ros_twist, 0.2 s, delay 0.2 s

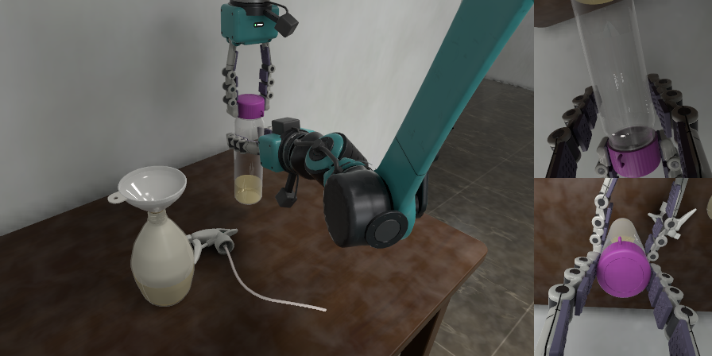R 722 -100 254, 0 1 -100, 12 99 1, 52. L 717 -100 188, 95 -18 -26, 19 98 0, 53. Camera 182 336 524, 63 -57 -52, -65 -76 3

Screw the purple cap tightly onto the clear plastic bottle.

right_twist: {linear: {x: -0.004, y: 0.000, z: -0.002}, angular: {x: -0.01, y: 0.04, z: -2.10}}
right_gripper: {position: 0.043}
left_twist: {linear: {x: 0.000, y: 0.000, z: 0.000}, angular: {x: 0.00, y: 0.00, z: 0.00}}
left_gripper: {position: 0.044}
